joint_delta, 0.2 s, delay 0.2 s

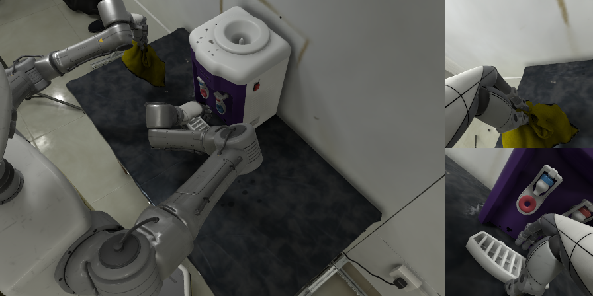R joints 76 10 -106 90 28 -83 127, 613 116 61, 17 -2 -98, 97 -15 17, 67, tips 12 10 134, 25 92 135, 7 92 136, -11 93 132. L joints 33 50 -23 111 28 -98 64, 662 399 239, 0 0 -100, -86 -50 0, 2, tips 17 -39 135, 26 -53 136, 8 -61 137, -12 -52 131. Torso joints 758. Base. Camera 100 -424 1088, 41 32 -85, 64 -77 1

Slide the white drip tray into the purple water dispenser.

R484473500576509414555501t500500500i500500500m500500500r500500500 L500499499499499499501498t505462482i493522489m497515493r500501500 B500500500
